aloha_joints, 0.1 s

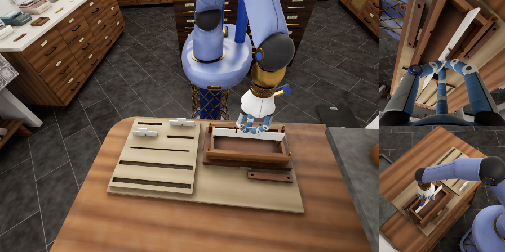R joints -18 31 4 100 -5 50 25, 504 160 138, 1 -3 -100, 100 0 1, 7, tips 0 -9 147, 11 7 147, -10 7 146. Torso joints 580. Base. Camera 884 56 610, -62 -14 -77, -13 99 -8
[-0.309, 0.535, 0.070, 1.741, -0.091, 0.874, 0.430, 0.05, 0.000, -0.009, 0.147, 0.011, 0.007, 0.147, -0.010, 0.007, 0.146, 0.580, 0.000, 0.000, 0.000]

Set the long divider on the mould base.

[-0.311, 0.537, 0.072, 1.746, -0.094, 0.867, 0.427, 0.00, 0.000, -0.001, 0.143, 0.007, 0.002, 0.145, -0.007, 0.001, 0.144, 0.580, 0.000, 0.000, 0.000]
